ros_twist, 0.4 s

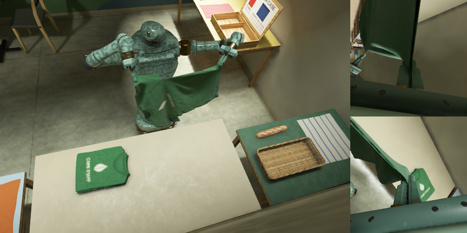R 439 -202 1380, 62 10 -77, 75 -35 56, 3. L 436 344 1385, 58 -71 -41, 81 56 19, 3. Base. Camera 1247 -261 2293, -47 20 -86, 27 96 8

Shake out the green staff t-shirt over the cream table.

right_twist: {linear: {x: -0.010, y: -0.008, z: -0.021}, angular: {x: -0.02, y: 0.22, z: -0.01}}
right_gripper: {position: 0.003}
left_twist: {linear: {x: -0.012, y: -0.009, z: -0.037}, angular: {x: 0.08, y: 0.02, z: 0.01}}
left_gripper: {position: 0.003}
cmd_vel: {linear: {x: 0.000, y: 0.000}, angular: {z: 0.000}}
